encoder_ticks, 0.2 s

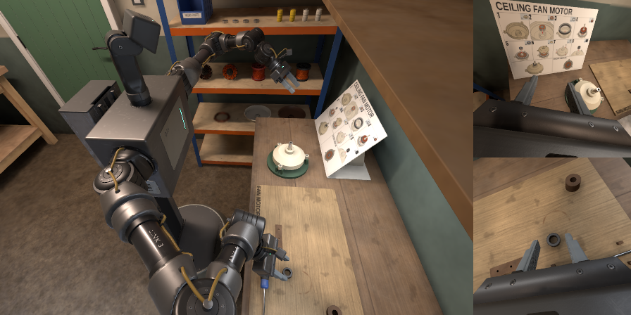R joints 96 49 -117 130 -67 -51 -4, 517 -331 861, 64 -10 -76, -16 -99 0, 50. L joints 104 77 -87 115 -53 -3 -74, 576 406 1078, 71 -34 -62, -42 -91 1, 56. Torso joints 680. Base. Camera 421 -573 1628, -10 68 -73, 99 10 -4
3143,2603,712,3531,1283,1462,2005,50,3234,2923,1055,3353,1441,2016,1203,56,680,0,0,2048

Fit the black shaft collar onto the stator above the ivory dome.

3123,2610,721,3506,1315,1459,1958,50,3234,2923,1055,3353,1440,2016,1204,56,680,0,0,2048
